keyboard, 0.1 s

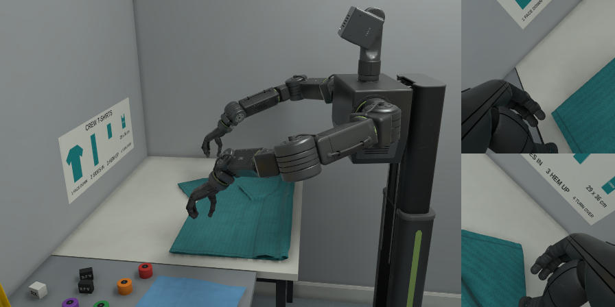R -90 635 1747, 1 100 0, -99 1 17, 30, tips 12 18 104, 17 60 106, 3 61 105, -10 61 102, -23 63 92. L -101 636 1223, -2 100 0, 98 2 -17, 30, tips 13 -18 104, 17 -61 105, 3 -60 106, -11 -61 102, -24 -63 92. Base. Camera 775, -1 34 94, 100 3 0

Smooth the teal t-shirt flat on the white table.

R> a19 r2 s2 L> a13 r1 w2 l1
